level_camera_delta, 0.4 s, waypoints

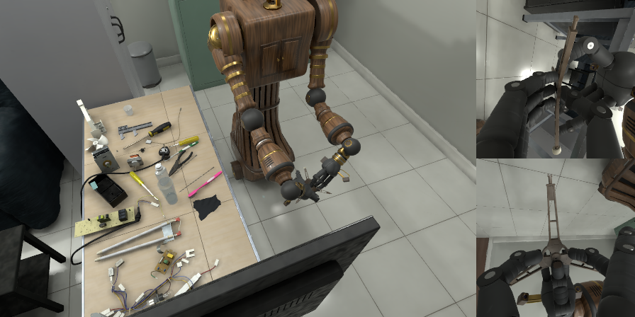R 269 1090 683, 48 74 48, -63 -9 77, 33, tips 0 -27 129, 23 93 137, 0 24 131, -23 90 138. L 286 1078 694, -68 57 -45, -47 -82 -32, 2, tips 0 12 143, 23 -5 145, 0 -8 146, -23 -5 145. Camera 1731, -3 78 62, 100 4 0

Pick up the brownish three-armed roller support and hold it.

R500500500500500500496t500501499i500502499m500499500 L500500500500500500498t500481490i500508496m500513494r500508496
